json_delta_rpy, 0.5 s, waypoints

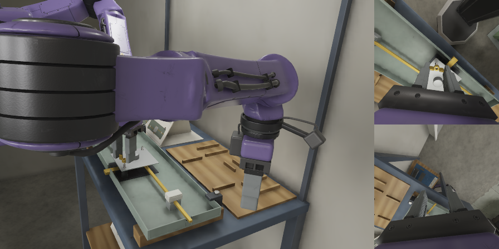R 438 -434 172, 0 0 -100, -71 -71 0, 49. L 313 -75 108, 0 0 -100, -50 87 0, 35. Base. Camera 92 -778 483, 47 80 -36, 87 -49 5

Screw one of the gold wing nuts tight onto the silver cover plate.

{"right": {"position": {"x": -0.1, "y": 0.2, "z": 0.1}}, "left": {"position": {"x": -0.4, "y": -0.8, "z": -10.0}, "rotation": {"roll": -0.1, "pitch": 0.0, "yaw": 0.0}, "grip": 0.00}}
